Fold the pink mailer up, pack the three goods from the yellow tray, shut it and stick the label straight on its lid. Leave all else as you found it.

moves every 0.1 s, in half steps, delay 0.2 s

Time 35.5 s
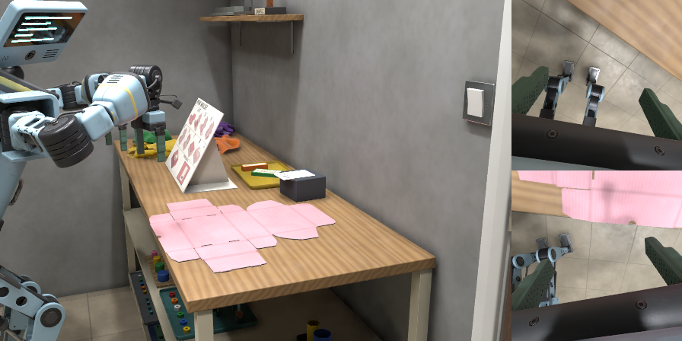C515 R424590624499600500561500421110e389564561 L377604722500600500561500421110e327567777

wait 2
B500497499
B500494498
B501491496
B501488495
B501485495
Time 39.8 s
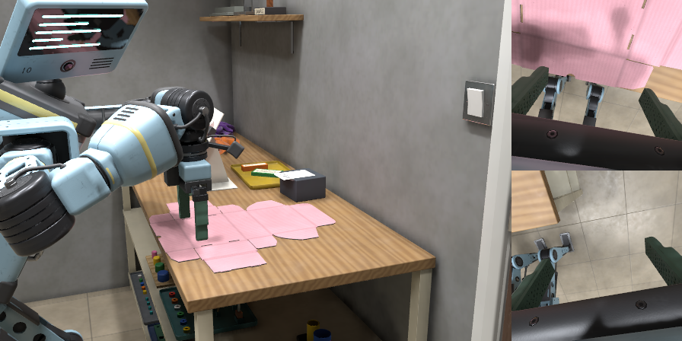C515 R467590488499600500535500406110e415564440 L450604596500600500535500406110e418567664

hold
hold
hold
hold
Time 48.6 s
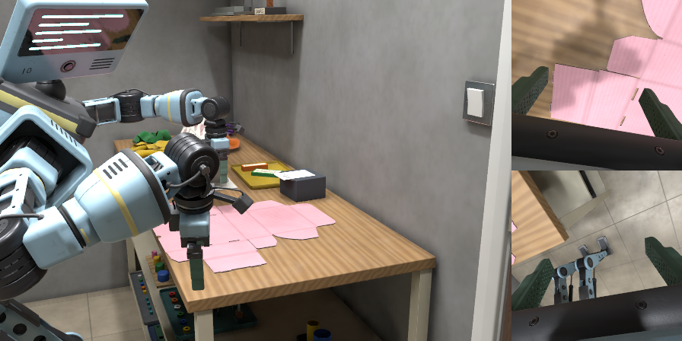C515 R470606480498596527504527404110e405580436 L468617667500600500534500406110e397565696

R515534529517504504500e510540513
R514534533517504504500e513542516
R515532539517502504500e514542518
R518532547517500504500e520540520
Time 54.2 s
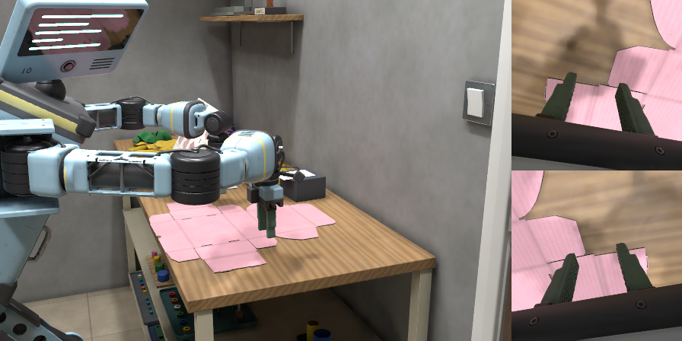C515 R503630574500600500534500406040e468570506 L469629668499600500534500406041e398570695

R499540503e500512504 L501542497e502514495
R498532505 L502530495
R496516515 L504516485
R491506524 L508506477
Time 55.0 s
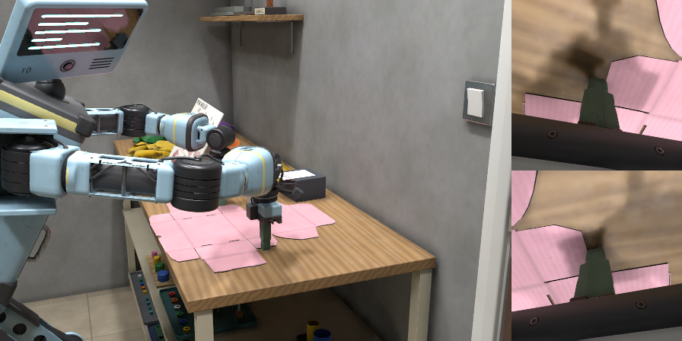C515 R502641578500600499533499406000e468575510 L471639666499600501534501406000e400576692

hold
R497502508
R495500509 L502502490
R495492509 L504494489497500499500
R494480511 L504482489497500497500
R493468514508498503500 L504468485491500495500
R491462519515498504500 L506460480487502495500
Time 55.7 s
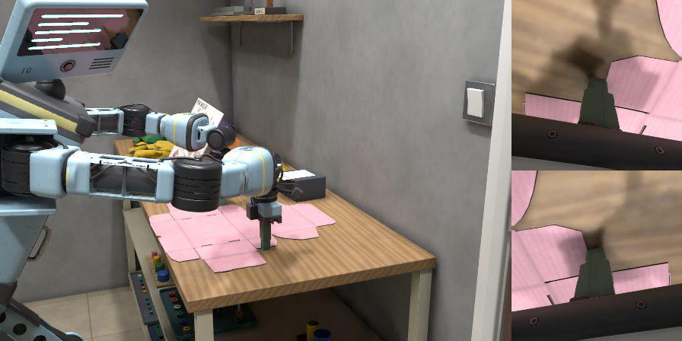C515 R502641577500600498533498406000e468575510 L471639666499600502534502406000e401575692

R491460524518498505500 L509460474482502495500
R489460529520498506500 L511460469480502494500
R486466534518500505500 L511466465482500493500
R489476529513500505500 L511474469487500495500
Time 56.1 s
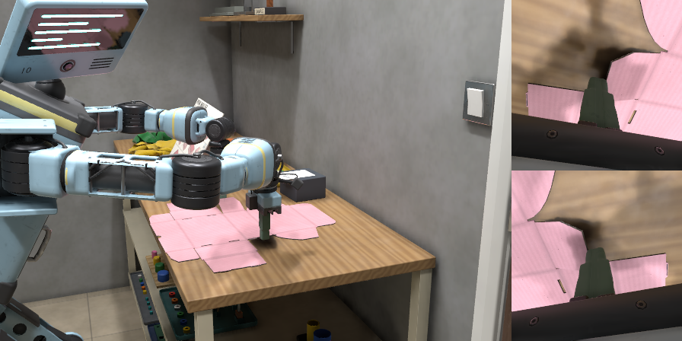C515 R501633580498600505533505406000e468573508 L471631664502600495534495406000e399573693

R500500496 L498500501e494498507
R512526462500498500500 L486526534500502500500e481506517
R516544456496500500500 L483544542503500501500e481514517
R513550470495500498500 L489550531505500502500
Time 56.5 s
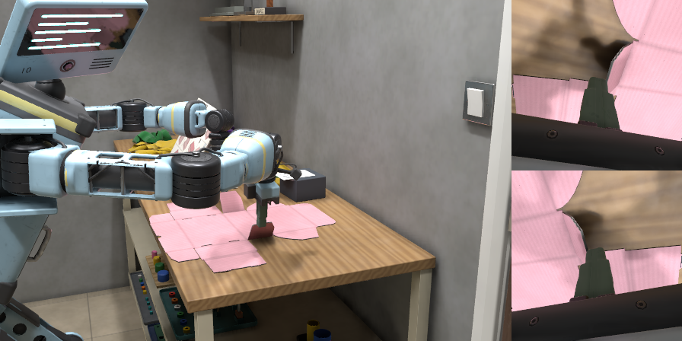C515 R500628583495599514533515407000e468573507 L473626660505599486534486407000e398572694

R505550487 L496548515505500502500
R500540500497500499500e501510506 L500540500
R496522511 L504522489
R493502518503500501500 L505504482497500499500
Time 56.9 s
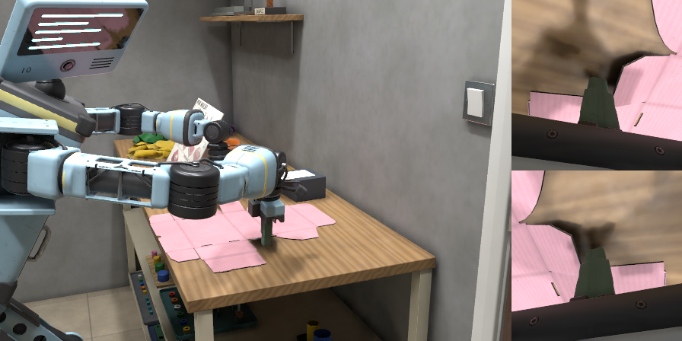C515 R502637576496599511534512407000e467577504 L470635667504599489534489407000e396576696

R492482523513500505500 L508486477487500495500
R494466520523500508500 L509468476477500492500
R489454529526500509500 L511454469474500491500
R484452539521500508500 L515450459479500492500
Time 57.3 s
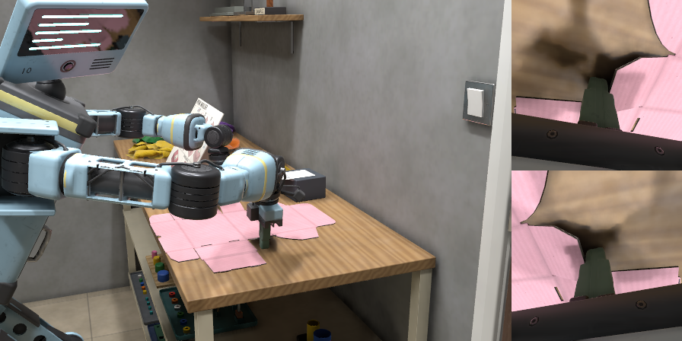C515 R501640579495599512534513407000e467577505 L471639664504599488534488407000e396578695

R483454547513500505500 L518454455487500495500e510482493
R485462546503500501500 L518460455
R482474545492500497500 L517472453508500503500
R484488544484500494500 L516488456518500505500
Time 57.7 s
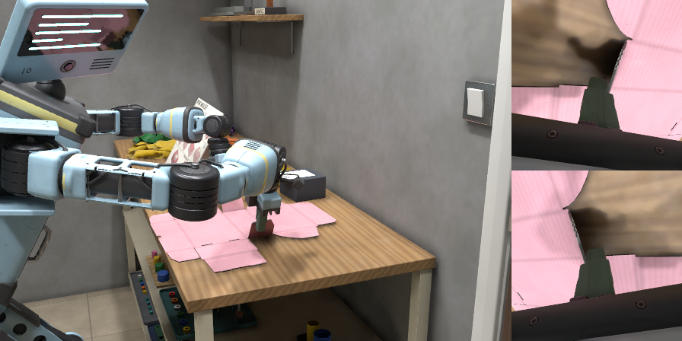C515 R498630587489595528532530410000e467576504 L474628656510595472532470410000e396576696

R482506545482500493500e503482562 L515508454518500505500
R484522544487500495500e501492558 L517522458513500505500
R486536539 L512536462
R489546531 L511546469500500500500
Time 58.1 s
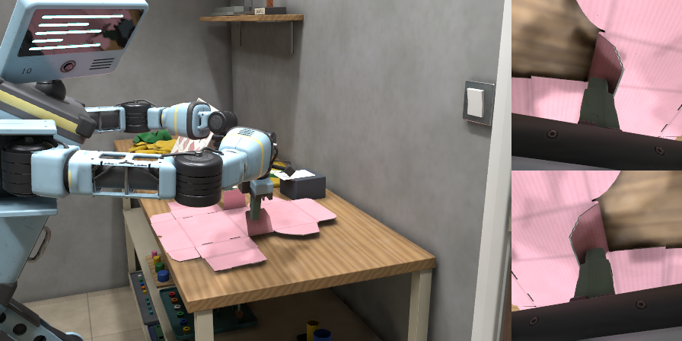C515 R495627596492597521533522408000e468573516 L477625647508598479533478408000e404572688

R494548520503500501500 L506548480
R496542511 L504542489
R500506500 L501506497
R503462492499500498500 L498462510
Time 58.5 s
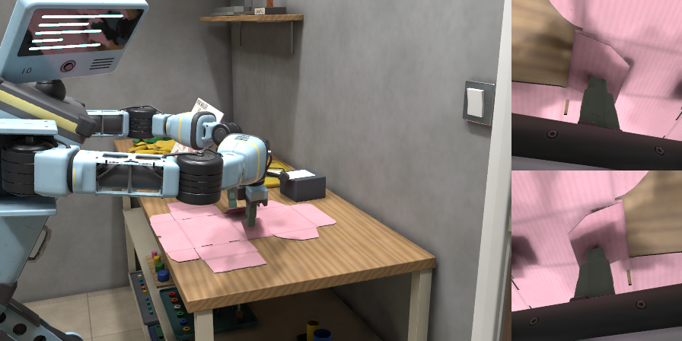C515 R492636604493598517533519407000e468576523 L480634640506598482534481408000e408577682

R509436474495500498500 L490436528505500502500
R514432457488500497500e505452481 L483432542512500503500e492452517
R520436446477500492500 L482436554523500508500e494446511
R515444439471500489500 L472442556529500511500e498450505
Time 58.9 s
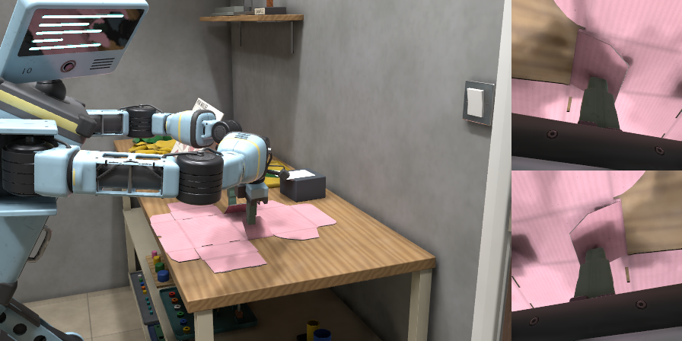C515 R493631602494599516533517407000e468574521 L479629642506599484533483407000e407574684

R476462430480500494500 L437460540519500509500e471468534
R439476420 L403476522e443480564
R413492411497500499500 L378492511
R405502411 L370500506
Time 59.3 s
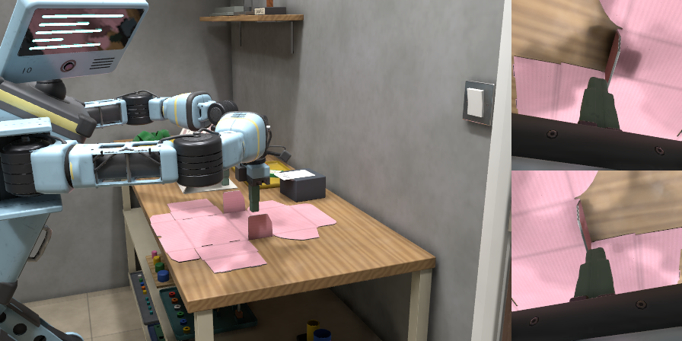C515 R494619589500600500534500406000e468564515 L472617652500600500534500406000e404564688

R402520416 L371518504
R402538420e475512413 L373538498
R408564433 L385562491
R417582449 L402582486e448534527
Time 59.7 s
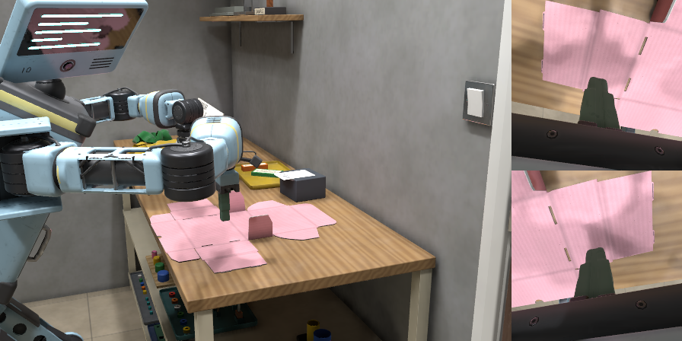C515 R477618572501600499534499406000e465565494 L448616654501600500534500406000e387565704

R445564469 L438564488
R480526489 L476526495
R497504499
hold
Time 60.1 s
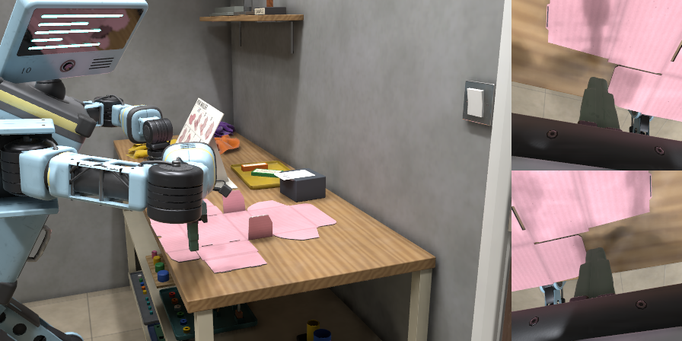C515 R458633558500600499534499406000e461571482 L425631652500600500534500406000e376571710

R500500500
R500516500 L503516497
R502536499 L504536494
R502542499 L504544494
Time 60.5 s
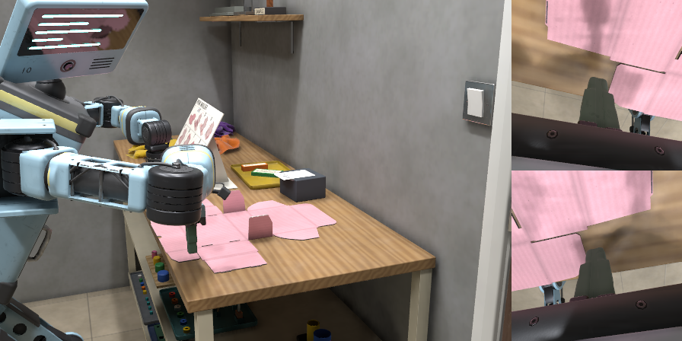C515 R457633558500600499534499406000e461571482 L424632652500600500534500406000e375571710

R499534503 L504534494
R495520513 L504520485
R492508523 L508506477
R492506523 L508506479
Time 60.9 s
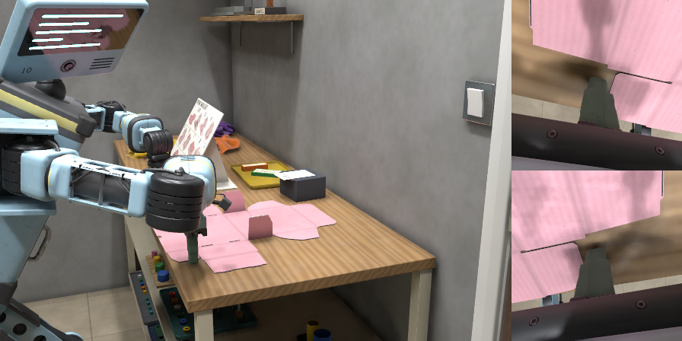C515 R457641558500600499534499406000e461575483 L425639650499600500534500406000e377575709

L504504489
R496496511 L503494492
R497486512504500500500 L503484492
R496472515510500502500 L506470489494502496500
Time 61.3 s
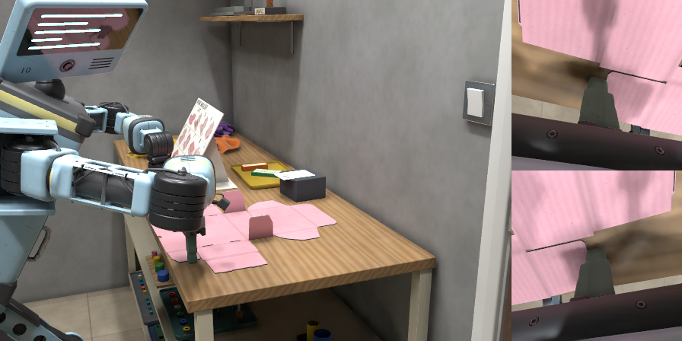C515 R457641560500600498534498406000e462575485 L426639648499600501534501406000e380576707

R493462518515500504500 L505462482487502495500
R490458522518500505500e495482485 L508460477482500493500e488482507
R490460526520500506500e495480485 L510460472480500494500
R486464532518498507500e499488498 L512464467482500495500
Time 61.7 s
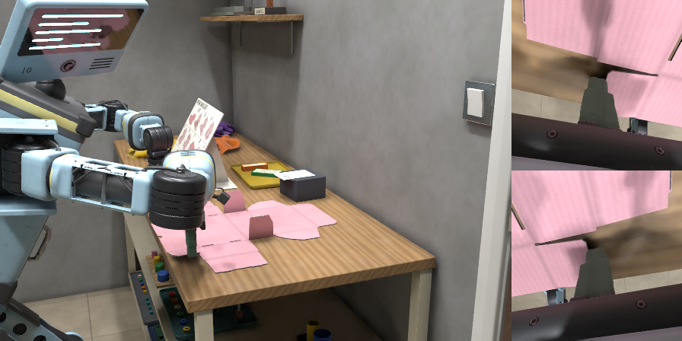C515 R456636562499600502533502406000e462574484 L426634648501600498534498406000e379574708

R486472532515498504500 L510472467487500495500
R496494506 L500494496
R511522469501500502500 L488520532
R514542457497500499500 L484542544501500502500
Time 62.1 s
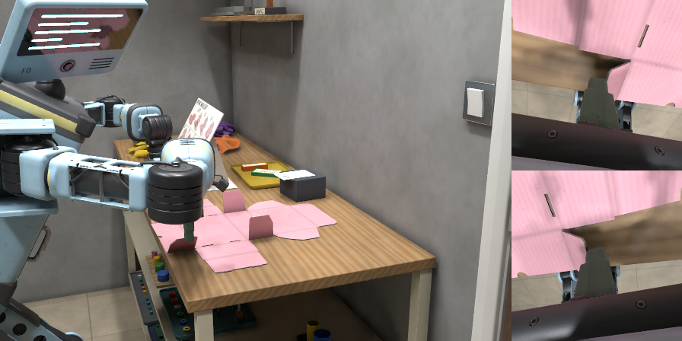C515 R454628566496599512533513407000e461571483 L428626642505599488534487407000e378571709

R512550467497500499500 L488550533505500502500
R508548483496500500500 L494550516
R503544497495500498500 L499544503504500500500
R498526510 L503526492
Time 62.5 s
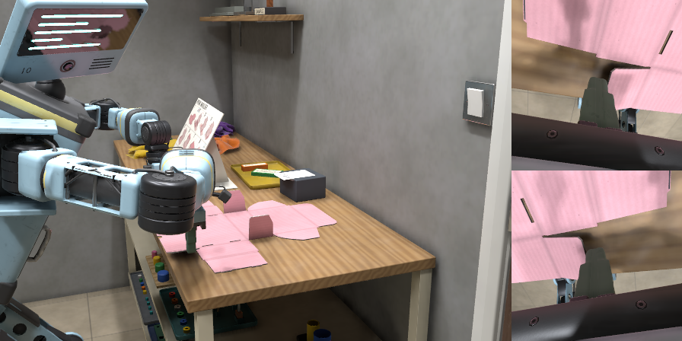C515 R456634561496599512533513407000e458574477 L426632648504599488534487407000e372574711

R495508518503500501500 L505506482497500499500
R492490523513500505500 L508488479488500497500
R491472524523500508500 L508470479480500494500
R489456529526500509500 L510456472476500491500e481484511
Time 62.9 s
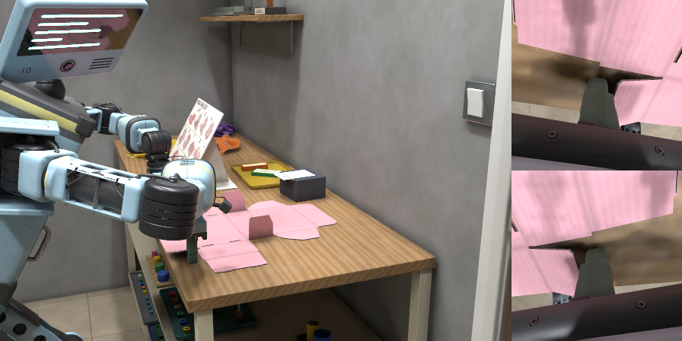C515 R457641560496600509534510406000e459577479 L426639648504599490534490407000e373577710

R484450538523500508500 L513452460476500491500
R484454544515500504500e510482513 L516454456485500496500
R485460546 L518460455
R483470547495500498500 L518470455505500502500
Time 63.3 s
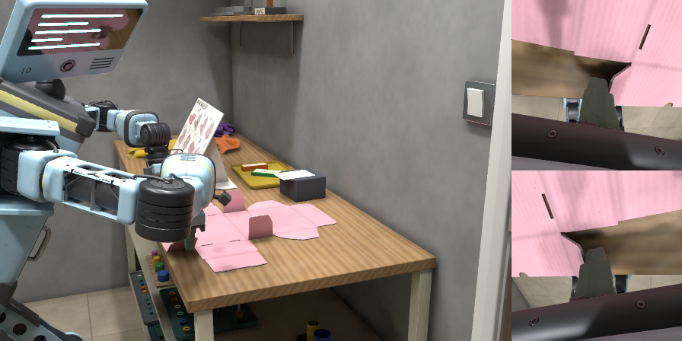C515 R454633567491596526532528410000e457576476 L428631641510596474533472410000e371575712

R483484547484500494500 L518484455515500504500
R485504546482500495500 L518502455518500505500
R484520544485500496500 L516520456515500504500
R486534539 L513534460508500503500
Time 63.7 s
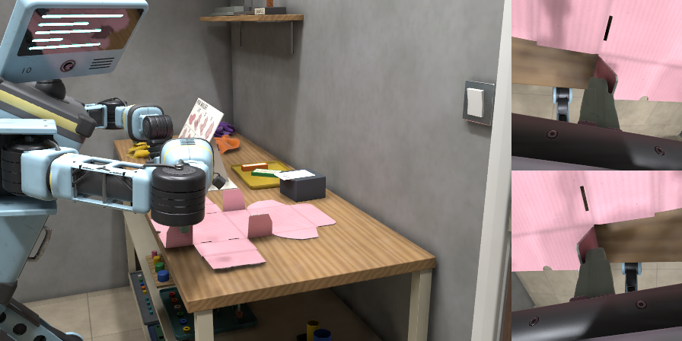C515 R450626577492597523533525409000e463572488 L432625632508597477533475409000e382572707

R488542532500500500500 L510542467500500500500
R492548523 L508548477
R495546513 L503546488e507520491
R499512503 L501512497
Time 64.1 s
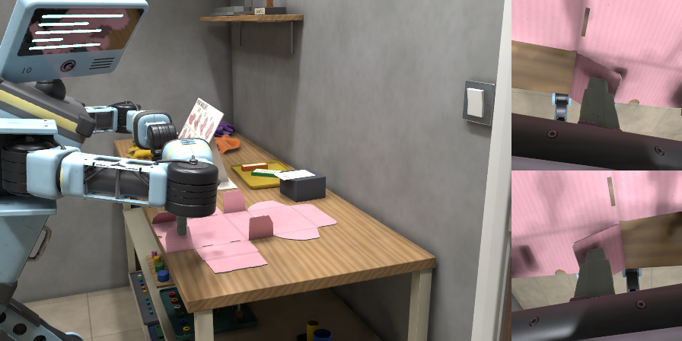C515 R448633585493598517533518407000e467575501 L435631624506598483534482408000e393575699

R501468493 L498470505
R508440477497500497500e502458484 L492442523504500500500
R514436461489500496500 L486434539511500504500
R519436448480500494500 L481436552519500509500
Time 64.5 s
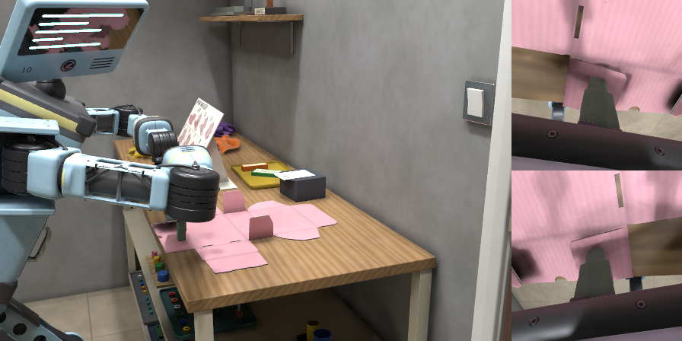C515 R447635586493598517533518407000e466576501 L435633623506598483534481408000e393576698

R522440440472500490500 L481440561529502511500
R544456431477500492500 L492456582523500508500e475454517
R571474423 L507474606511500504500
R589492418 L515494620
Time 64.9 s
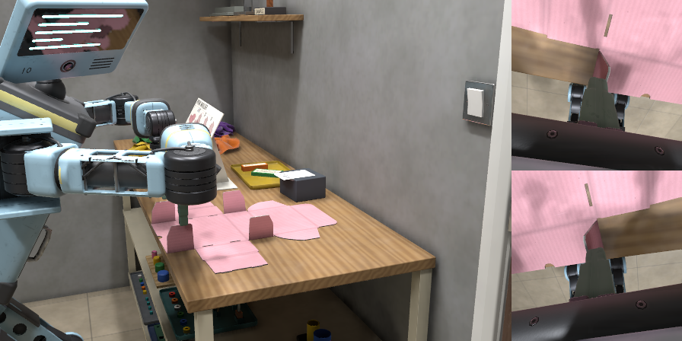C515 R451622576498600504534505406000e466566498 L431620633502600496534496406000e391566701

R589506420 L517506619
R591520423 L520520616
R589536429e476510449 L523536612
R583560440 L525560598e471520513
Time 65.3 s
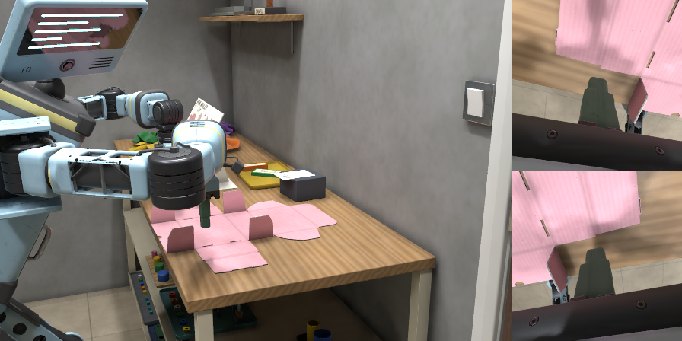C515 R468619559499600500534500406000e461565482 L434617657500600500534500406000e378564709

R573574453 L525578583
R547558473 L518558551
R519526489 L507526521
R502502499499500498500
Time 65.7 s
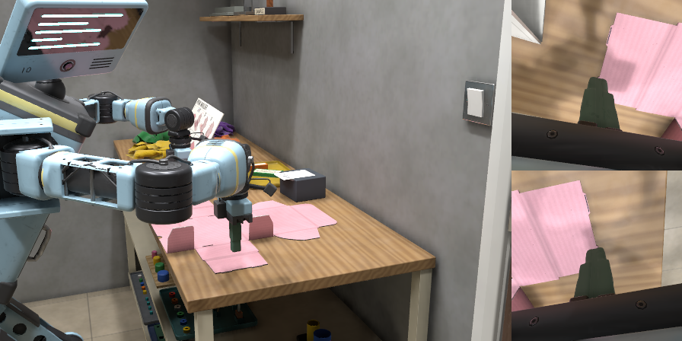C515 R484628547499600500534500406000e457569475 L438626676500600500534500406000e371569712

hold
R499500503
hold
R499500503
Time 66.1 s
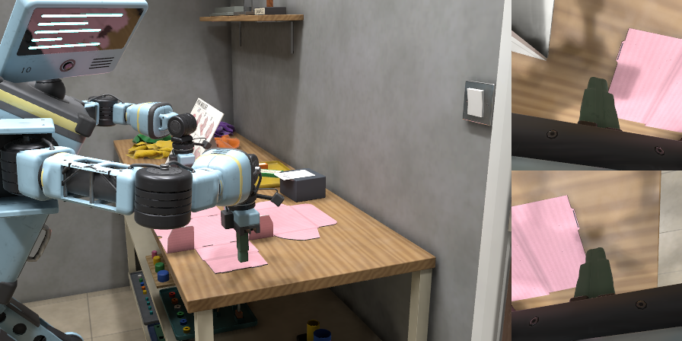C515 R488633545500600500534500406000e457570475 L440632681500600501534500406000e371570712

R500500504
hold
hold
hold
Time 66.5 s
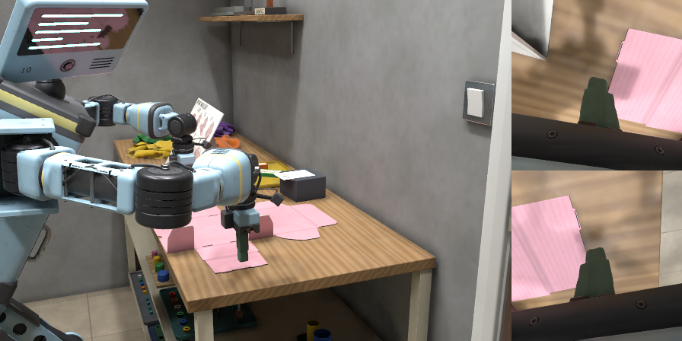C515 R488633545500600500534500406000e458570475 L440632681500600501534501406000e371570712

R499520498 L500518496
R501540497 L499538494
R502542499 L502542495
R500532504 L504532494
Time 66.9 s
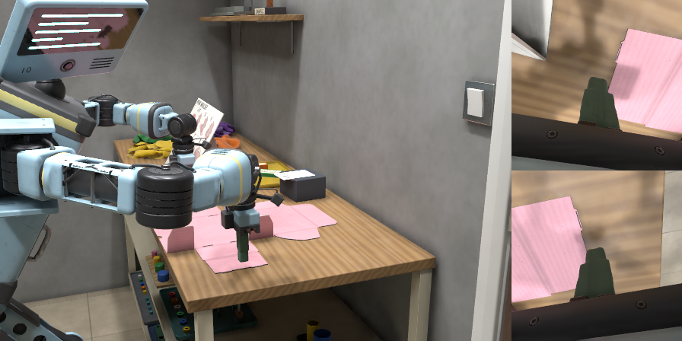C515 R488635545500600500534500406000e458571475 L440633680500600501534501406000e371571712

R494516516 L504516485
R491506524 L508506477
R492506521 L507504482
R496502511 L504500489
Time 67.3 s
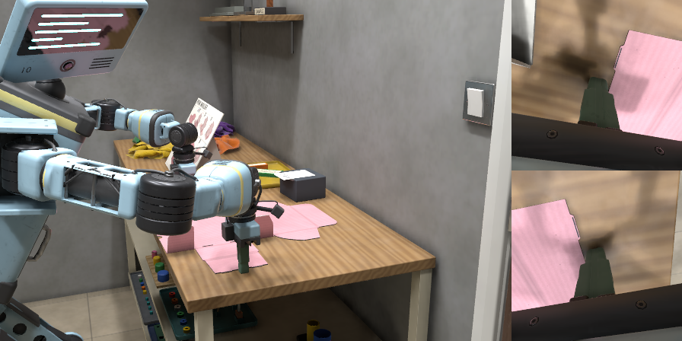C515 R488641546500600499534499406000e458573477 L440639679500600501534501406000e373574711

R497494512 L504492489
R495482513 L505480487
R492466517510500502500 L505466482490500498500e497480503
R492458521515500504500e496482491 L508458477484502494500e493482505
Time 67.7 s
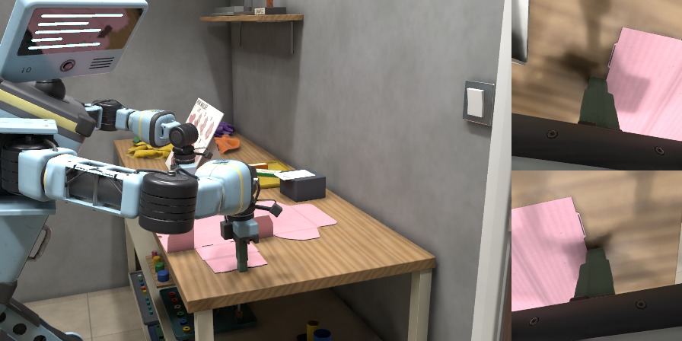C515 R487641547500600498533498406000e459573478 L441639678499600502534502406000e374574711

R490454526518498507500 L510456472482502493500
R486456534521498508500 L512456467480502494500
R486464539518498507500 L514464461482500495500
R486474534513498505500 L512474467485500496500
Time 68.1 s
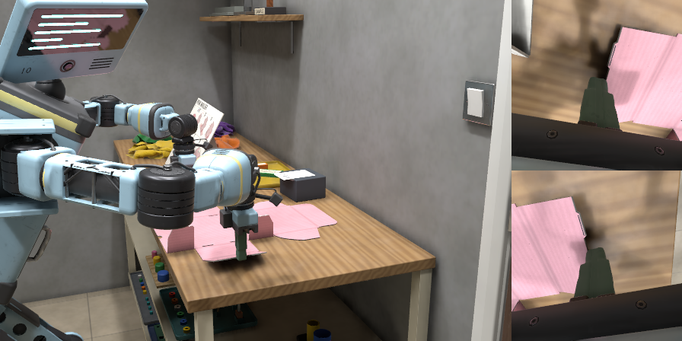C515 R487634549499600503533503406000e458570476 L442632676501600497534497406000e372570711

R498502501 L500502500
R512528467502500499500 L486530534498500501500
R514550457497500499500 L483550542503500501500
R511556469497500499500 L488556532504500500500
